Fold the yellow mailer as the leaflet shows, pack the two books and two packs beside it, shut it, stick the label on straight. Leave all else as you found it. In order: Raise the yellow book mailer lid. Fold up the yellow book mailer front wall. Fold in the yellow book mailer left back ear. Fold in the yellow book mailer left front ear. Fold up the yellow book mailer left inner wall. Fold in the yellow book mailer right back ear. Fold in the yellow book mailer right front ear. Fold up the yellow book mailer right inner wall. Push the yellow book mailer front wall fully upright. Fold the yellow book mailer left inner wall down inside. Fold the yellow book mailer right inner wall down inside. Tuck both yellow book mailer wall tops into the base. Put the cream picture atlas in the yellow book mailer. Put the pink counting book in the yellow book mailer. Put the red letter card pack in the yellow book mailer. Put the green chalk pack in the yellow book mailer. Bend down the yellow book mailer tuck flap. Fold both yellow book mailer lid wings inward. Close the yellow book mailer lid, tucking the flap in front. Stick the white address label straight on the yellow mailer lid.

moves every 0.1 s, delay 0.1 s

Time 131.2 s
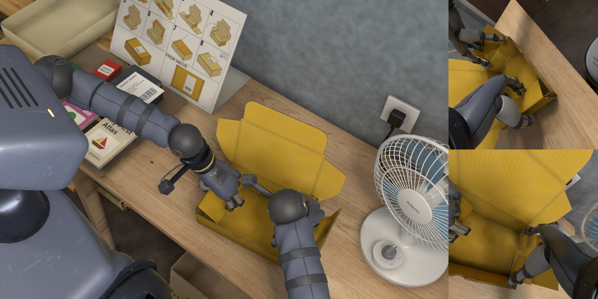C554 R537758384489599492564514576096t515488623i524606624m507607624r490540566l479539559e540719291 L496765409493596529416479549055t515489625i524419625m506418625r490460566l479461560e410695439

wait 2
Li500499501
hold
L501501501
Rm499497503 Li500499500
hold
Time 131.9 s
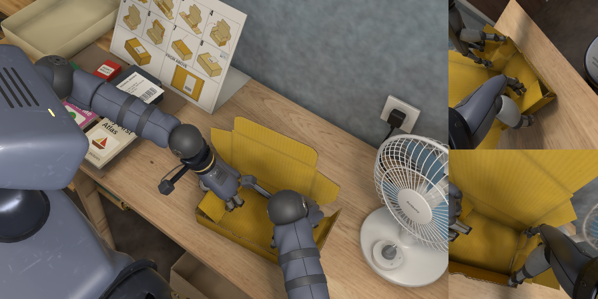C554 R537758384489599492563513576096t515488623i524606624m506605625r490540566l479539559e540719290 L496766409493596529416479550056t515489625i524418626m506418625r490460566l479461560e410695439

hold
R499512497m499498502 L499504502t500496500i500504500m500505500
L496508503
L495509503t500495500i500501500m500505500
L495509503501500502500t500496500i500499500m500499500
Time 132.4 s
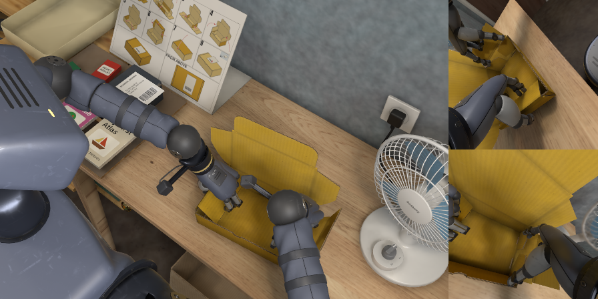C554 R537757384489599492563513576096t515488623i524606624m506605626r490540566l479539559e540719291 L495767409494596529416480550051t515486625i524419626m506420625r490460566l479461560e409695439

Rm499499502 L495511503t500496500
Rm499499501 L495512503501499504500t500496500m501500500
L495513504502499505500t500496500m501500501
L494514504502499506500t500496500i501500500m501500501
